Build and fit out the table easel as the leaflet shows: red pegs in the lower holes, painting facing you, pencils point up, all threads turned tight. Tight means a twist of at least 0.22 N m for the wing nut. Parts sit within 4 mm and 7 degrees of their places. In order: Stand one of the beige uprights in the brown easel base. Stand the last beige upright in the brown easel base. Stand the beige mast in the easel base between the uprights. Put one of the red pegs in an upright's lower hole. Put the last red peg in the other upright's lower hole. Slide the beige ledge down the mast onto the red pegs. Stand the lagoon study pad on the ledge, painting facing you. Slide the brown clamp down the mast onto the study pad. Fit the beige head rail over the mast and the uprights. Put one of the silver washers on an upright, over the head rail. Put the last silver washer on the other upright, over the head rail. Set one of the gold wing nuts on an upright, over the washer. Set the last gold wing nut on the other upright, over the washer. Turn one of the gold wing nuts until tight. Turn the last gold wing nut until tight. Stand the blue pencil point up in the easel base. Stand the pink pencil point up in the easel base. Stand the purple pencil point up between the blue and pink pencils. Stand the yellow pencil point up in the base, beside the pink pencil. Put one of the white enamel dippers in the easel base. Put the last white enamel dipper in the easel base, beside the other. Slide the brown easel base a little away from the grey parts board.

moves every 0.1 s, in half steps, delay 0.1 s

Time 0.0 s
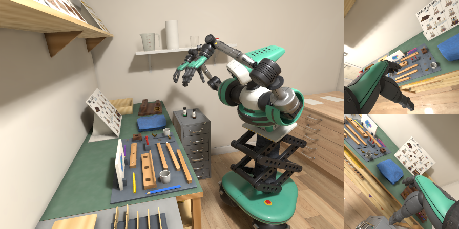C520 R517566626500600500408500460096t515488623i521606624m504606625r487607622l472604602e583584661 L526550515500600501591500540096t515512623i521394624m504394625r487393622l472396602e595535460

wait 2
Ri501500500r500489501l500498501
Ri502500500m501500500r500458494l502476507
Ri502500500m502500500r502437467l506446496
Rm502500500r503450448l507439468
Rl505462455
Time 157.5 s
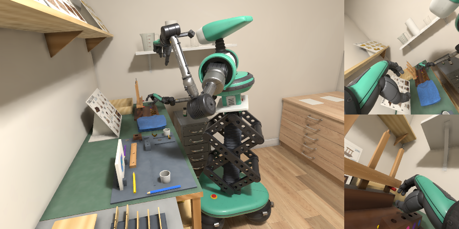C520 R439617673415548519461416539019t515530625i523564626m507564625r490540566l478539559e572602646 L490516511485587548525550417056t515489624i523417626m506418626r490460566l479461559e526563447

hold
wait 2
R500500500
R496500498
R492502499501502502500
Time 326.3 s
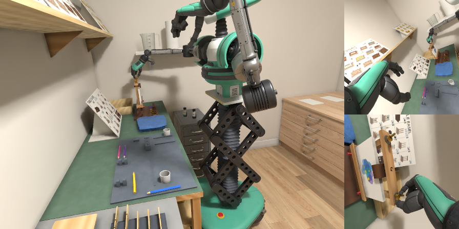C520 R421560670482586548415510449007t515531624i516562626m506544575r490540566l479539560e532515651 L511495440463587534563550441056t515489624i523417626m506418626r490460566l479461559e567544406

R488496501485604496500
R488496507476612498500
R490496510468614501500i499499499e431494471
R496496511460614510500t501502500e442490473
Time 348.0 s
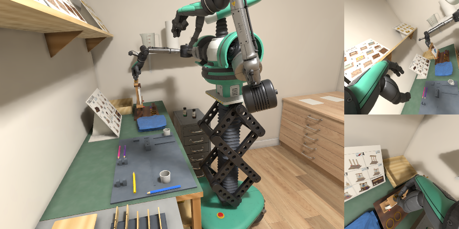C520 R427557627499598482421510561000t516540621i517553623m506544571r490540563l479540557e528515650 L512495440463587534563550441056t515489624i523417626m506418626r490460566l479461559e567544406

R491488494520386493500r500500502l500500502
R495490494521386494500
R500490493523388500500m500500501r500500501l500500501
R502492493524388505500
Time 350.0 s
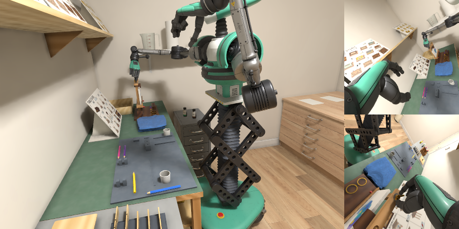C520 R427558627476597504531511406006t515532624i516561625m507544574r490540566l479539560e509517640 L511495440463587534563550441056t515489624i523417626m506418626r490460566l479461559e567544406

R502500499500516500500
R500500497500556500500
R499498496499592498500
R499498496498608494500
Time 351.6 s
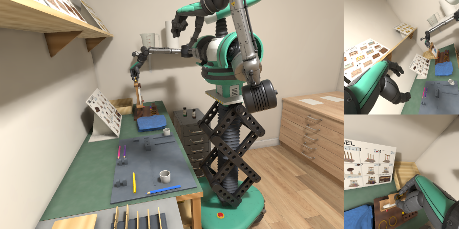C520 R427558627498598482420510559007t516531625i515563626m507544574r490540566l479539560e529516651 L511495440463587534563550441056t515489624i523417626m506418626r490460566l479461559e567544406

R504502499493612508500i500499499
R503498498499612506500
R503500498500582500500
R499496498502502499500t500502500
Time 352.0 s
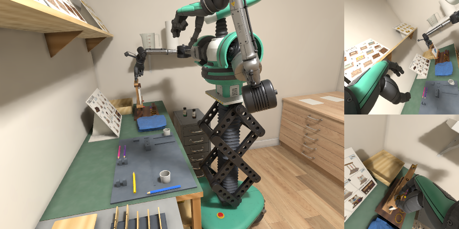C520 R427558627479597488486509599007t516531625i515562626m507544574r490540566l479539560e518516646 L511495440463587534563550441056t515489624i523417626m506418626r490460566l479461559e567544406

R497492502500430497500
R498490504501394494500
R500488503504386492500t499500500
R494488499510386490500t499499500
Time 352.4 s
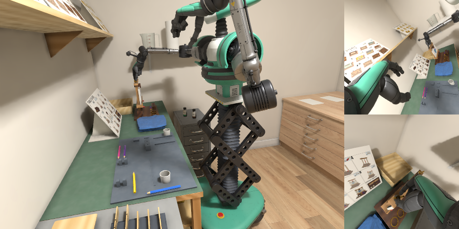C520 R427557627493598481434510575005t516533625i515562625m507544574r490540566l479539560e527516650 L511495440463587534563550441056t515489624i523417626m506418626r490460566l479461559e567544406

R492490496514386492500
R492490493517386492500
R495490494521386494500
R500488493523388500500
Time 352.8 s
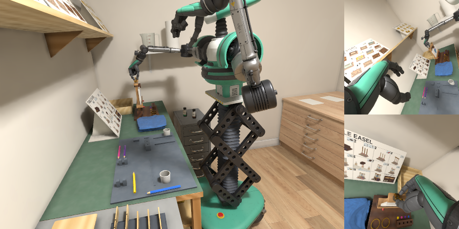C520 R427555627511599495401511508005t515532625i515562625m507544574r490540566l479539560e527515650 L511495440463587534563550441056t515489624i523417626m506418626r490460566l479461559e567544406

R502492493524388505500
R504494495522388509500
R504496495520388513500e486498495
R506498498515388514500
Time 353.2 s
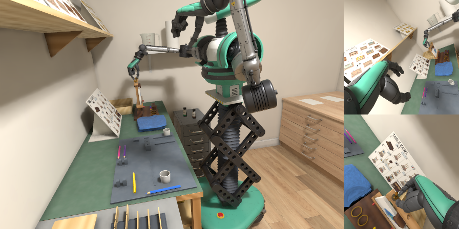C520 R427554626502599516423511437005t515532625i515562625m507544574r490540566l479539560e525516649 L511495440463587534563550441056t515489624i523417626m506418626r490460566l479461559e567544406

R506500501511388514500
R507502502507388512500e461502484
R504502505503388510500
R501502504501388504500
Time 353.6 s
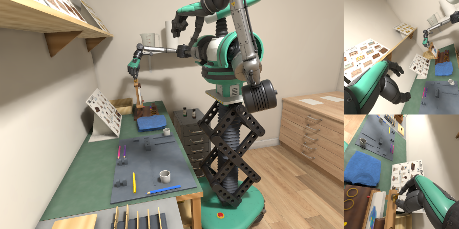C520 R428554626482597515478511403005t515532625i515562625m507544574r490540566l479539560e521516647 L511495440463587534563550441056t515489624i523417626m506418626r490460566l479461559e567544406

R501510502500404500500
R501522502500444500500
R501528502
R502518503
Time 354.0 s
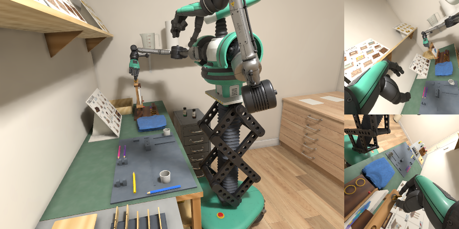C520 R427558626476597503531510405005t515532625i515562625m507544574r490540566l479539560e509517640 L511495440463587534563550441056t515489624i523417626m506418626r490460566l479461559e567544406

hold
hold
hold
hold
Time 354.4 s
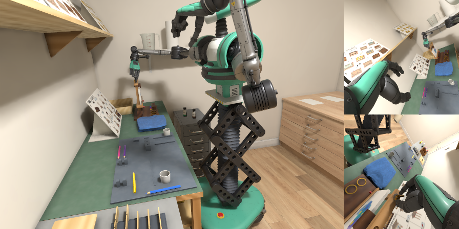C520 R428559627476597503531511405006t515532625i515562625m507544574r490540566l479539560e509517640 L511495440463587534563550441056t515489624i523417626m506418626r490460566l479461559e567544406

hold
R502500499500542500500e536494525
R500498497502586499500
R500498497499610496500
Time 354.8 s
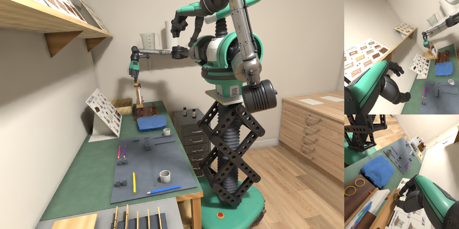C520 R427559627478597511504512401006t514532625i515562625m507544574r490540566l479539560e515517644 L511495440463587534563550441056t515489624i523417626m506418626r490460566l479461559e567544406

R498498497498612494500
R496498498493612490500
R494498499489612488500t502500499
R494498502484614489500
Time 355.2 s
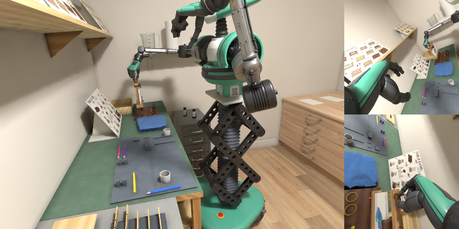C520 R427559626494598518442511419007t514531625i515562626m507544574r490540566l479539560e523516648 L511495440463587534563550441056t515489624i523417626m506418626r490460566l479461559e567544406

R495498504482614489500
R496498505478612491500t503501500
R498498507476612495500
R500500507476612501500
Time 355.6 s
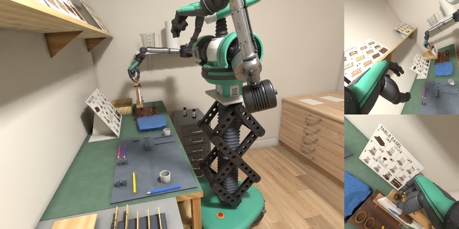C520 R427558627511599500401511491007t515531624i515562625m507544574r490540566l479539560e527516650 L511495440463587534563550441056t515489624i523417626m506418626r490460566l479461559e567544406

R503500508476612505500t502502500
R505500504480612507500
R505500504484612509500t501502500i500499500
R506502501488612511500
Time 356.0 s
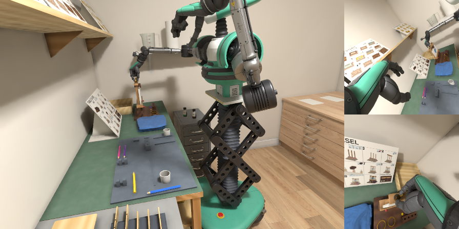C520 R427558627498598482422510562007t516531624i515562626m507544574r490540566l479539560e528516650 L511495440463587534563550441056t515489624i523417626m506418626r490460566l479461559e567544406

R504502499492612509500e456502485
R505502496496612505500
R503498498500598503500t500502500
R502498499502526499500
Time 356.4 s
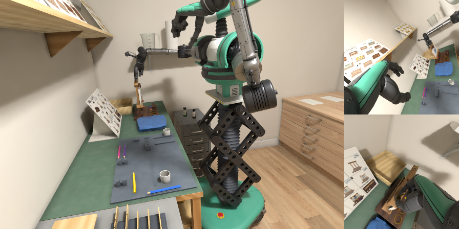C520 R427558627479597487484509598006t516531625i515562626m507544574r490540566l479539560e519517646 L511495440463587534563550441056t515489624i523417626m506418626r490460566l479461559e567544406

R498494501500448497500
R498492504501400494500
R497488502502388493500t500500499
R494488499508386491500t500499500
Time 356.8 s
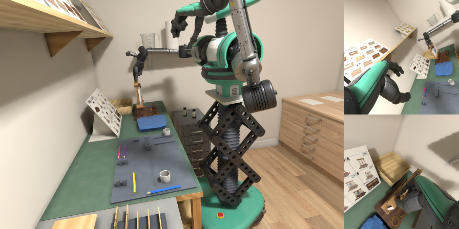C520 R427557627491598481439510578004t516533624i515561626m507544574r490540566l479539560e526516649 L511495440463587534563550441056t515489624i523417626m506418626r490460566l479461559e567544406

R492488496513386490500
R494490495517386492500
R495490494521386494500
R498490494522386499500
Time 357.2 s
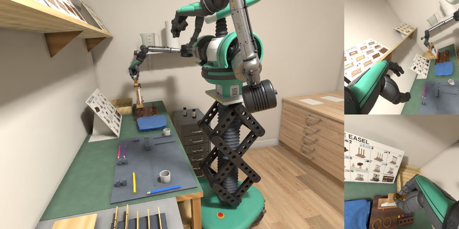C520 R427556627508599490403510523006t515532625i515561626m507544574r490540566l479539560e528515650 L511495440463587534563550441056t515489624i523417626m506418626r490460566l479461559e567544406

R500490493524388502500
R501492494523390508500
R504496495521388512500e489496498
R505498496515388514500
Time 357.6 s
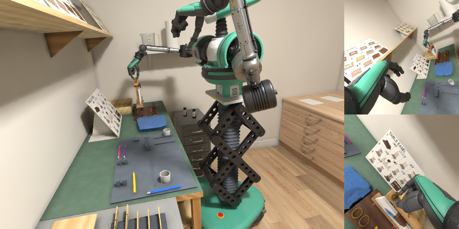C520 R427554626505599513414511450006t515532625i515561626m507544574r490540566l479539560e526516649 L511495440463587534563550441056t515489624i523417626m506418626r490460566l479461559e567544406

R507498500511388514500
R507502502507388512500
R505502504506388511500e453504477
R502502503502388506500
